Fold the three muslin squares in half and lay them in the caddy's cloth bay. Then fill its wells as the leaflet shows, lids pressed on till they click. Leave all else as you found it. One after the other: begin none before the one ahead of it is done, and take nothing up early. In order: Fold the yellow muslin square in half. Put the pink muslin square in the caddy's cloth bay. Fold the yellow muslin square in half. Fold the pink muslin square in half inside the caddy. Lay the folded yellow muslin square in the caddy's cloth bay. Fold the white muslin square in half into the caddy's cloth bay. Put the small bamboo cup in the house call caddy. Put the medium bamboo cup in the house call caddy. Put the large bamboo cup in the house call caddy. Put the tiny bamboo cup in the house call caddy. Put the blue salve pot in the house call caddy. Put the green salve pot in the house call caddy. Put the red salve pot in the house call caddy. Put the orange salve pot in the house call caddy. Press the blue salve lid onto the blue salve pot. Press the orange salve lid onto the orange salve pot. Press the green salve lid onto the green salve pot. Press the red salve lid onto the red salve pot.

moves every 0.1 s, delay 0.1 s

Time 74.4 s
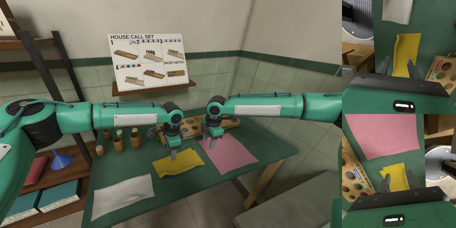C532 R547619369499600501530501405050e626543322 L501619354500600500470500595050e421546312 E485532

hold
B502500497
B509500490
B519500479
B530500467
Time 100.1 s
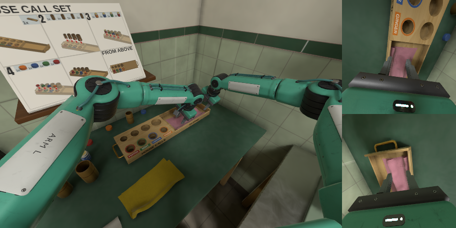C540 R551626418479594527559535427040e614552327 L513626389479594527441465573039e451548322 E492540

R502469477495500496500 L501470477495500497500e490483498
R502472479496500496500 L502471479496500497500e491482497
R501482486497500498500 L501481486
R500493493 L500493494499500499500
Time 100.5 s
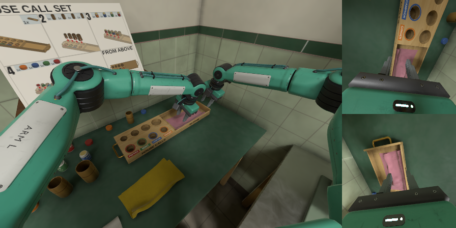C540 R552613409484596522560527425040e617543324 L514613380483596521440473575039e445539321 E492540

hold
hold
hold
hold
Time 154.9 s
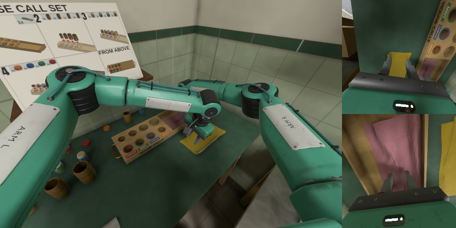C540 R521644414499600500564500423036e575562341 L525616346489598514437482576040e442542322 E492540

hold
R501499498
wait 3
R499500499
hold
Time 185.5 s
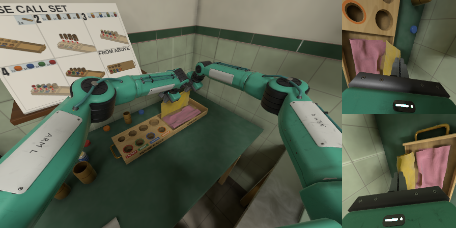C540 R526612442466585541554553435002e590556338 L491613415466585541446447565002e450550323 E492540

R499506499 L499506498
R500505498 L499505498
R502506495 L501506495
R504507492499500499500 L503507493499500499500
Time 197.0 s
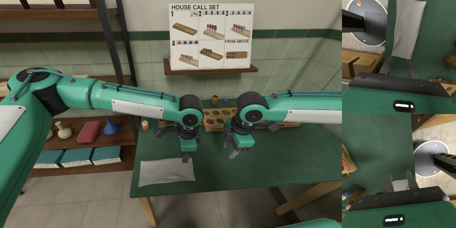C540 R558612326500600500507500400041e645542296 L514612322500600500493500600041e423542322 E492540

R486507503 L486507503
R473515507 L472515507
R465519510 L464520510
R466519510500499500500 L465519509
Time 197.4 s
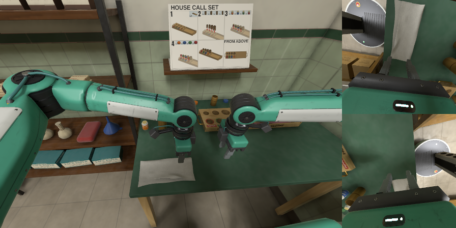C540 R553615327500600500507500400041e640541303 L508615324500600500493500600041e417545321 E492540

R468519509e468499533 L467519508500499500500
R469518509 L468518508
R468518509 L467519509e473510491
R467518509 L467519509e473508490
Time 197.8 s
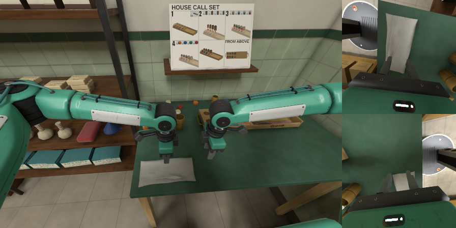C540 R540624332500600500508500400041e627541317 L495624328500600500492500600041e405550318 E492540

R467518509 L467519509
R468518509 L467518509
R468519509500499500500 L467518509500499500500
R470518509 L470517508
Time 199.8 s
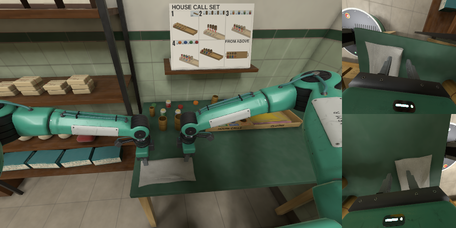C540 R519643339500600500509500400041e604549333 L472643335500600499491501600041e388558310 E492540

R500506498 L500506499
R500505498 L500506498
R500506499 L500506499
R500506500 L500506499
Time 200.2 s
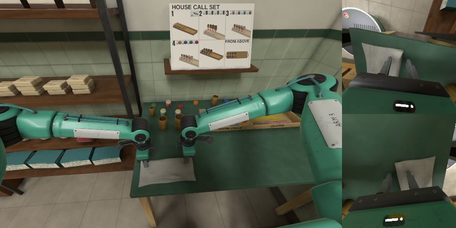C540 R519646339500600500509500400041e603551333 L472646335500600500491500600041e388561310 E492540

hold
hold
L500499499
hold
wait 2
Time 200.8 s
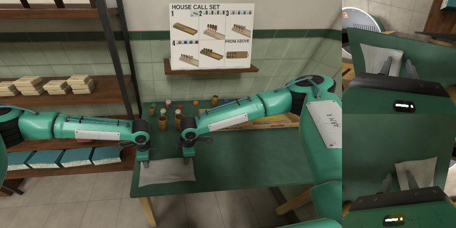C540 R519647339500600500509500400041e603552334 L472647335500600500491500600041e388562310 E492540

hold
L501498499
hold
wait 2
R499501499500500500495 L500501499501500500495
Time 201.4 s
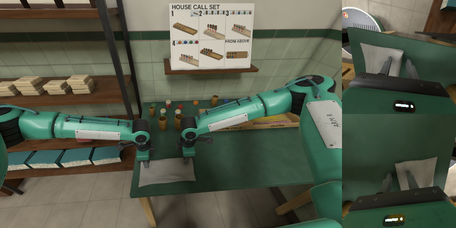C540 R519647339500600500509500400041e603552334 L472647335500600500491500600041e389562310 E492540

R499502499 L500502499
hold
hold
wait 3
R500499499501500500488 L499499499500500500488
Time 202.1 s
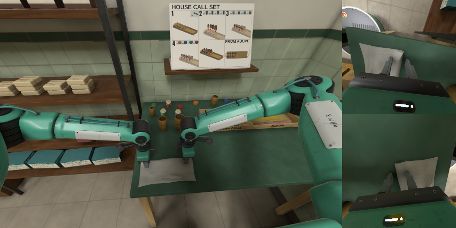C540 R519648339500600500509500400036e603553334 L472648335500600500491500600036e389562310 E492540

hold
R500499499500500500500
hold
R500499499500500500488 L500500499500500500488
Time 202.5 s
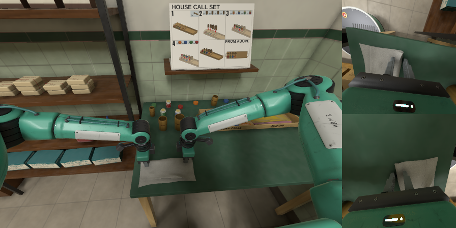C540 R519648339500600500509500400024e603553334 L472648335500600500491500600024e389562310 E492540

hold
L500499499
hold
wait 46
R500499499500500500494 L500499499500500500494
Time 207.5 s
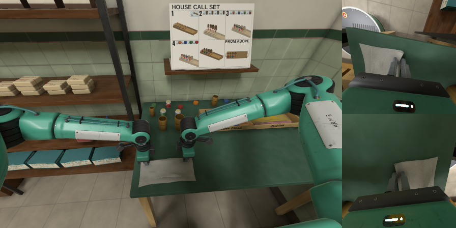C540 R519648339500600500509500400012e603553334 L472648335500600500491500600012e389562310 E492540

R500499499500500500494 L500499499500500500494
R500499499500500500495 L500499499500500500494
hold
hold
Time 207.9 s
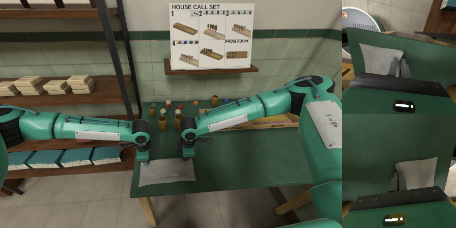C540 R519648339500600500509500400002e603553334 L472648335500600500491500600006e389562310 E492540

L500500499500500500495
hold
hold
L500499499
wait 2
R500495498 L500495499
R500491497 L500491498
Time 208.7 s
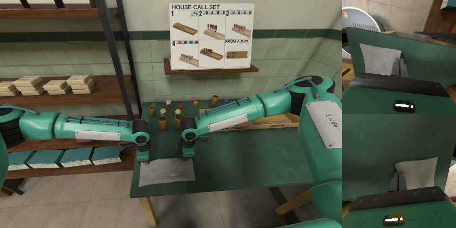C540 R519648339500600500509500400002e603553334 L472648335500600500491500600001e389562310 E492540

R500489497 L500489497
R500489497 L500489496e499493500
R500489497e500496499 L500489497e499492499
R500488496e501493499 L500488497e500493498
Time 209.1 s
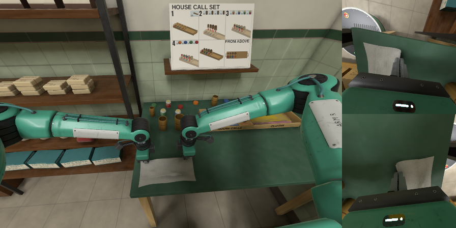C540 R519644338500600500509500400002e604551333 L472644334500600500491500600001e388560310 E492540

R500486494e499496499 L500486494e498493498
R500483492e502491498 L500483491
R501482489e503490497 L500482489
R501481489e505488496 L500482490
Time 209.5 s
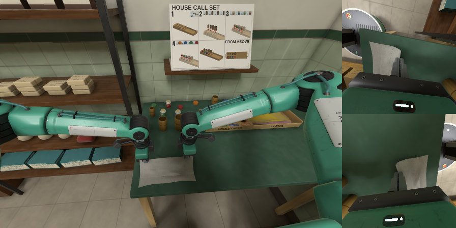C540 R519639336500600500509500400002e605548332 L473639332500600500491500600001e387557309 E492540

R501482489 L501482490
R501482490 L501482490
R501482490 L501481490
R500482490 L500482489
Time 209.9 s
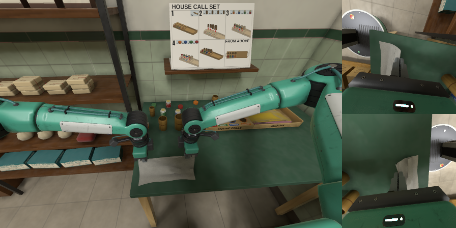C540 R520631332500600500509500400002e607542330 L473631329500600500491500600001e386552308 E492540

R500482489 L500482489
R501482490 L501482490
R503482492 L502483492e501488499
R504483494 L504483495
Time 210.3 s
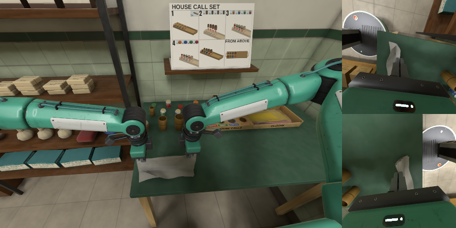C540 R520623328500600500509500400002e608539329 L473623324500600500491500600001e385549307 E492540

R505483496 L505483496
R505483496 L505483496
R505482496 L505482495
R505483495 L505483495
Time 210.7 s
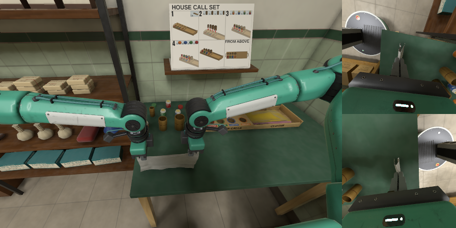C540 R522617327500600500509500400002e611536326 L475617323500600500491500600001e386544307 E492540

R505483496e505492494 L505483496
R504483496e505491494 L504483496
R504483496e507490493 L505483496
R505484496 L505485496
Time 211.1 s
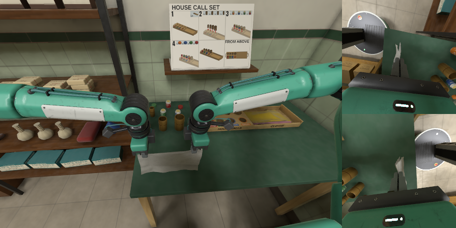C540 R524610325500600500509500400002e614532323 L477610321500600500491500600001e387540307 E492540

R503489497 L503490497
hold
L499499499
hold
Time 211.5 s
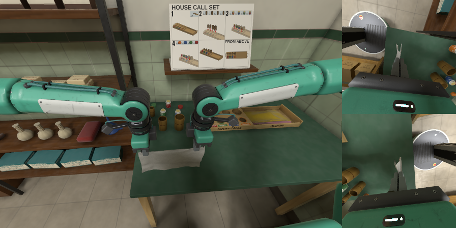C540 R526605324500600500509500400002e616530322 L479605321500600500491500600001e388538307 E492540

hold
hold
hold
R500499498
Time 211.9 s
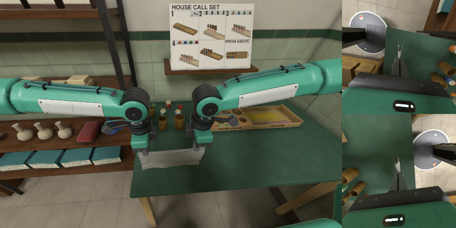C540 R526606324500600500509500400002e616530322 L479606321500600500491500600001e388538307 E492540

hold
hold
hold
hold
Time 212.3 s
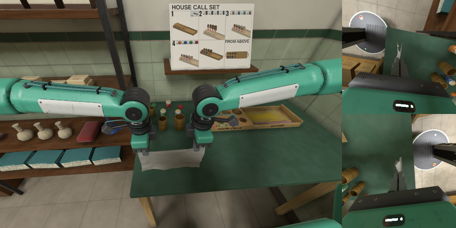C540 R526606324500600500509500400002e616530322 L479606321500600500491500600001e388538307 E492540

hold
hold
hold
hold
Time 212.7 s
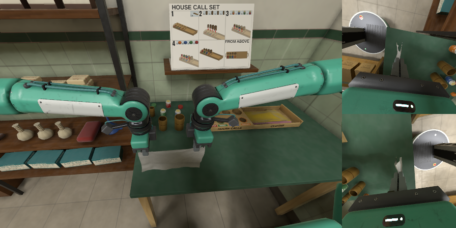C540 R526606324500600500509500400002e616530322 L479606321500600500491500600001e388538307 E492540

hold
hold
hold
hold
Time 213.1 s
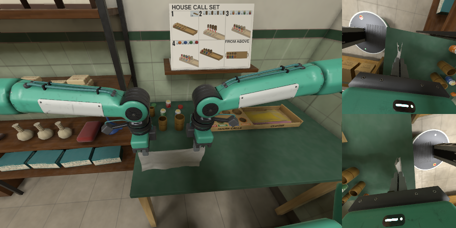C540 R526606324500600500509500400002e616530321 L479606321500600500491500600001e388538307 E492540

hold
hold
hold
hold
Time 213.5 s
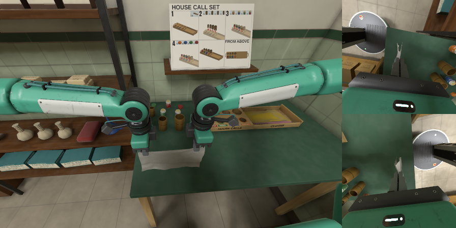C540 R526606324500600500509500400002e616530321 L479606321500600500491500600001e388538307 E492540

hold
hold
R511499500 L511499500
R522499501 L521498502
R528499502 L528498502
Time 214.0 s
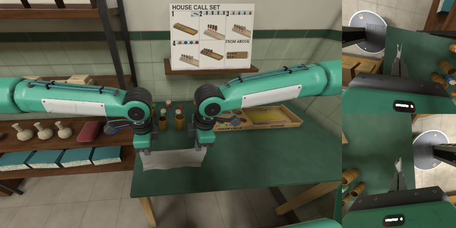C540 R529605324500600500509500400002e619530321 L482605321500600500491500600001e390538308 E492540

R528499502 L528498502e526496512
R526498502 L526499501
R525498502 L525498502
R526498502 L526498502
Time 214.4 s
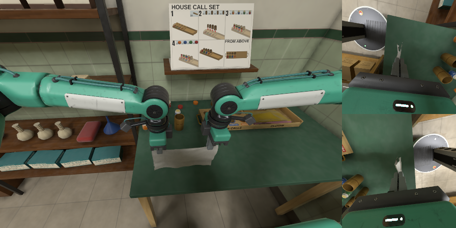C540 R540605326500600500509500400002e629534313 L493605322500600500491500600001e400537313 E492540

R526498502e522506479 L526499502
R526498502 L526499502
R526498502 L525498502
R525498502 L525498501
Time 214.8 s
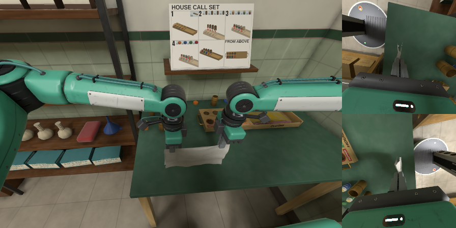C540 R551605327500600500509500400002e639537304 L504605324500600500491500600001e411537317 E492540

R524498502 L523498501
R515498501 L515499501
R505499500 L505499500
hold
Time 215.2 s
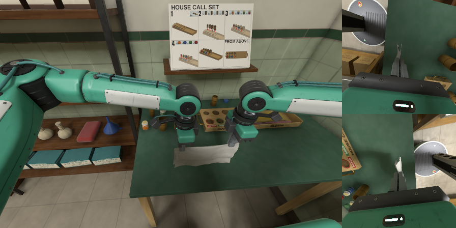C540 R559605328499600500509500400002e645541295 L512604325500600500491500600001e420537320 E492540

hold
hold
hold
hold
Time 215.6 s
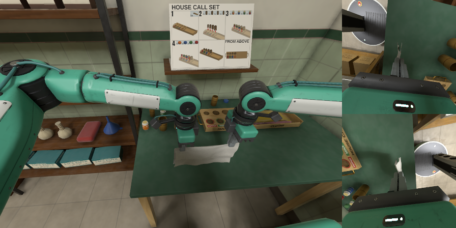C540 R559605328500600500509500400002e646541296 L512604325500600500491500600001e420537320 E492540

hold
B503499495
B508496484
B516492470
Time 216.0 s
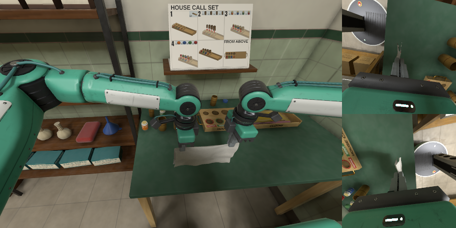C540 R559604329500600500509500400002e645541297 L512604325500600500491500600001e420537319 E492540

B522488457
B528485446
B532483437
B536481429
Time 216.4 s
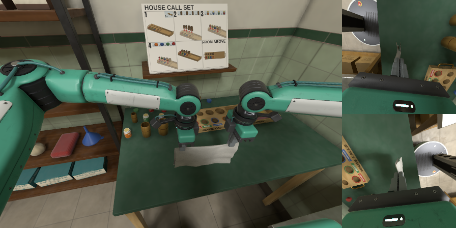C540 R559605329500600500509500400002e643541297 L512604325500600500491500600001e418538316 E492540

B538479425
B539478422
B539478424
B537479428
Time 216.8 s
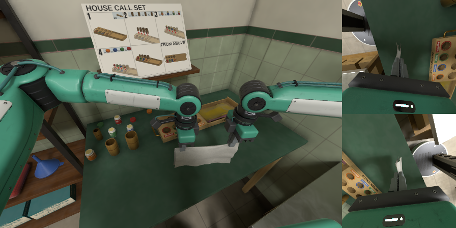C540 R559605328500600500509500400002e643541297 L512604325500600500491500600001e417537315 E492540

B534481433
B529484441
B524488452
B518491464
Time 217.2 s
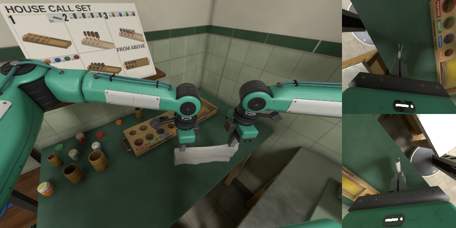C540 R559605328500600500509500400002e643541296 L512604324500600500491500600001e417537316 E492540

B511494478
hold
hold
hold
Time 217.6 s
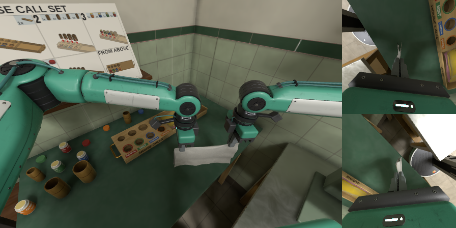C540 R559605328500600500509500400002e645541295 L512604324500600500491500600001e419537319 E492540

hold
hold
hold
hold
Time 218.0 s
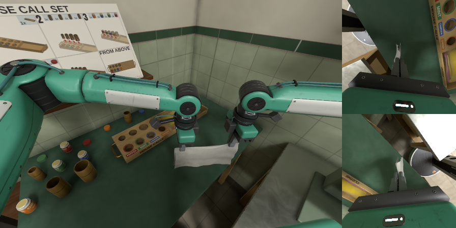C540 R559605328500600500509500400002e646541295 L512604325500600500491500600001e420537320 E492540

hold
hold
hold
hold
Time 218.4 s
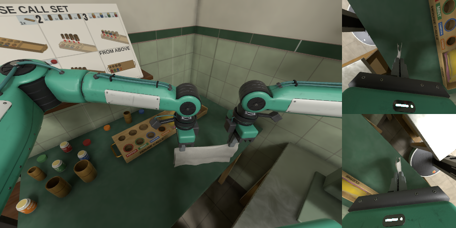C540 R559605328500600500509500400002e646541296 L512604325500600500491500600001e420537320 E492540

hold
hold
R500499509501498500500 L501499505501498500500
R501499520502496500500 L503499512502495500500
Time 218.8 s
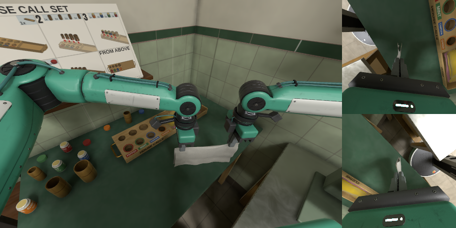C540 R559605329500600500509500400002e646541296 L512604325500600500491500600001e420537320 E492540

R502499525503494500500 L504500516503494501500
R502499525503494501500 L504500516503495501500
R501499524504494501500 L503499514503495501500
R501499523504495501500 L503498514503494500500
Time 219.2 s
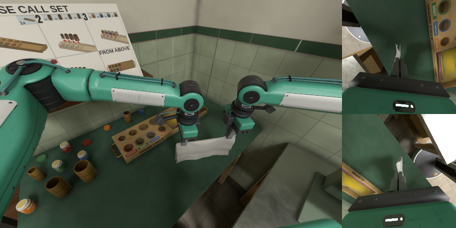C540 R560605339499600503517503402002e644542297 L514605332499600503483497599001e423537320 E492540

R501498524503495500500e496497506 L503498515504494500500
R501498524503494500500e494496507 L504499515504495500500
R501498524503494500500 L504499515503495501500
R501499524503495501500 L503500515503494501500
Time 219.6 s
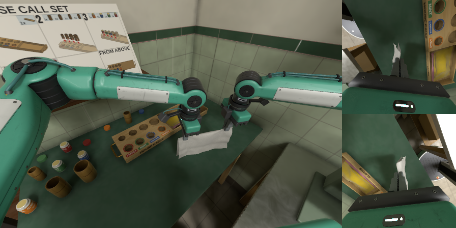C540 R561604350498600507526507404002e643541299 L516604338498600508475492597001e426537320 E492540

R502499525504495501500 L503499515503494501500
R502499524504494500500 L504499514503494500500
R501499524503494500500 L504499514503494500500e509497500
R501498524503494501500 L503499515503494500500
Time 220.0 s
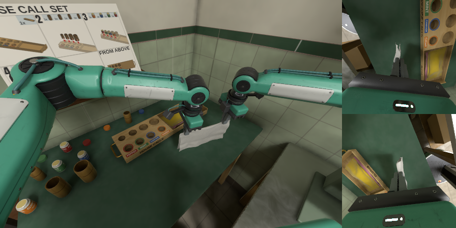C540 R562604361496599511533512406002e641542302 L517604345496599511467488594001e429536321 E492540

R500498524504495501500 L503499515503495501500
R500499522504495501500e494499507 L503500514503495502500
R499500522504495501500e493499508 L502500515504495502500
R499500522503495502500e493500508 L503500515504495502500
